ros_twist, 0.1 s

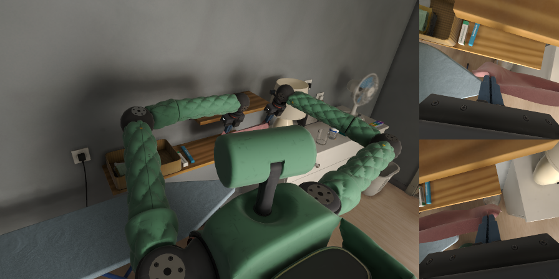R 731 -646 277, 40 2 -92, 2 -100 -1, 2. L 733 -372 278, 39 0 -92, 2 -100 0, 2. Base. Camera -256 344 975, 72 -45 -53, -50 -86 4

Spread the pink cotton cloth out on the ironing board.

right_twist: {linear: {x: 0.001, y: 0.002, z: 0.010}, angular: {x: 0.00, y: 0.00, z: 0.00}}
right_gripper: {position: 0.001}
left_twist: {linear: {x: -0.003, y: -0.001, z: 0.014}, angular: {x: 0.00, y: 0.00, z: 0.00}}
left_gripper: {position: 0.000}
cmd_vel: {linear: {x: 0.000, y: 0.000}, angular: {z: 0.00}}
